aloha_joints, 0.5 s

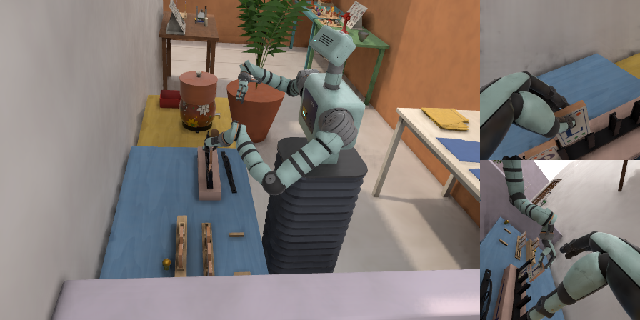R joints -10 58 25 118 150 -88 -31, 314 -316 322, 18 50 -85, 28 80 53, 81, tips 13 -10 103, 18 89 104, 3 90 105. L joints 46 21 -51 102 45 -80 105, 470 -65 194, 0 -52 -86, -100 0 0, 6, tips 13 -28 104, 19 -47 106, 3 -47 106. Torso joints 366. Base. Camera 595 1384 1113, -15 -82 -55, -99 12 9
[0.803, 0.366, -0.898, 1.772, 0.792, -1.401, 1.841, 0.08, 0.013, -0.028, 0.104, 0.019, -0.047, 0.106, 0.003, -0.047, 0.106, -0.176, 1.013, 0.439, 2.056, 2.616, -1.535, -0.537, 1.00, 0.013, -0.010, 0.103, 0.018, 0.089, 0.104, 0.003, 0.090, 0.105, 0.366, 0.000, 0.000, 0.000]

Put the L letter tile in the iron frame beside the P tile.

[0.761, 0.355, -0.940, 1.716, 0.676, -1.294, 1.793, 0.00, 0.014, -0.042, 0.100, 0.017, -0.038, 0.102, 0.004, -0.041, 0.103, -0.176, 1.013, 0.439, 2.056, 2.615, -1.535, -0.537, 1.00, 0.013, -0.010, 0.103, 0.018, 0.089, 0.104, 0.003, 0.090, 0.105, 0.366, 0.000, 0.000, 0.000]
